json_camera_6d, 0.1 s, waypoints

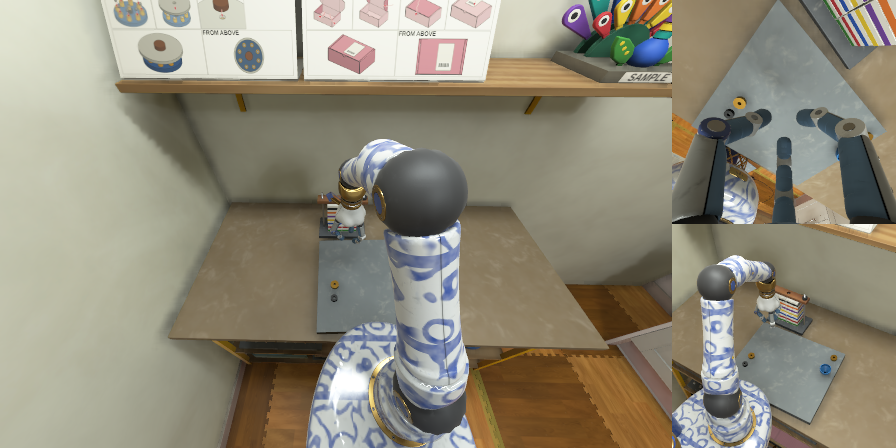R 44 38 746, 0 65 76, 97 -19 16, 32, tips 0 -24 147, 21 12 146, -21 12 147. Base. Camera 776, 0 -66 -75
{"arm": {"position": [0.044, 0.038, 0.746], "rotation": [-0.247, -0.736, 0.631, 0.969, -0.190, 0.158], "gripper": 0.032, "thumb": [0.000, -0.024, 0.147], "index": [0.021, 0.012, 0.146], "middle": [-0.021, 0.012, 0.147]}, "base": [0.000, 0.000, 0.000]}

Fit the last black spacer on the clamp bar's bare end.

{"arm": {"position": [0.030, 0.090, 0.743], "rotation": [-0.188, -0.743, 0.643, 0.982, -0.145, 0.120], "gripper": 0.032, "thumb": [0.000, -0.025, 0.147], "index": [0.021, 0.012, 0.146], "middle": [-0.021, 0.012, 0.146]}, "base": [0.000, -0.001, 0.000]}
